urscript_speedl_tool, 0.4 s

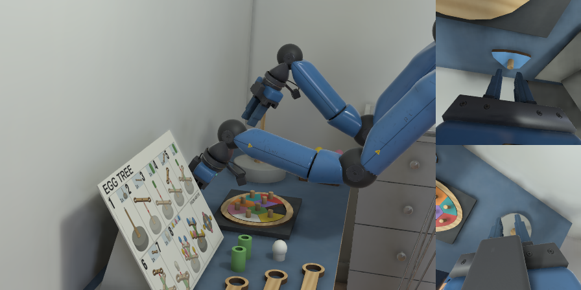R 120 482 1923, -46 88 8, -41 -30 86, 28. L -50 631 1613, -49 86 13, -26 0 -97, 28. Base. Camera 686, 1 28 96, 100 -5 0

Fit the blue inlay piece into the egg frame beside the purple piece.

speedl(in_tool([0.000, 0.000, 0.000, 0.00, 0.00, 0.00]), a=5) # right
rq_move(179) # right
speedl(in_tool([0.018, 0.001, 0.030, 0.00, 0.00, 0.00]), a=5) # left
rq_move(178) # left
set_base([0.000, 0.000, 0.000])
